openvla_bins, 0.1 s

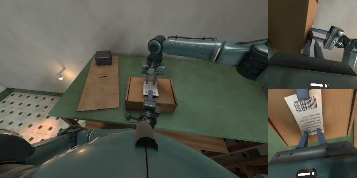R 95 -41 553, 0 66 75, -100 -7 6, 30. L 80 26 481, 20 -64 74, 1 -75 -66, 14. Base. Head 5 48. Camera 486, 0 -67 -74

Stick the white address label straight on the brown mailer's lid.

128 128 128 128 128 128 70 128 130 126 125 128 128 33 128 128 128 128 128
